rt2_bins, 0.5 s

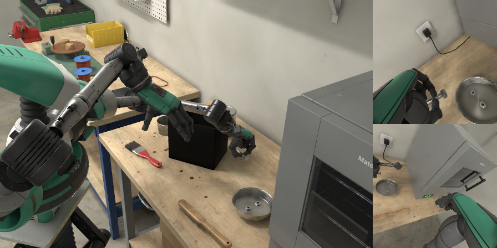R 362 48 457, 0 0 -100, 100 0 0, 96, tips 15 -12 123, 21 106 124, 4 106 125, -13 107 122, -28 104 102. L 546 353 184, 5 -6 -100, -74 -67 0, 0, tips 17 -35 106, 19 -54 108, 7 -45 63, -10 -42 56, -22 -42 51. Camera 610 -804 1014, -19 83 -52, 97 23 0

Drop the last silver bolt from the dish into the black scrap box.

0 128 128 128 128 128 128 0 128 128 128 128 128 128 128 128 128 128 128 128 128 128 128 68 196 164 129 128 128 254 128 128 128 128 128 128 128 128 128 128 128 128 128 128 128
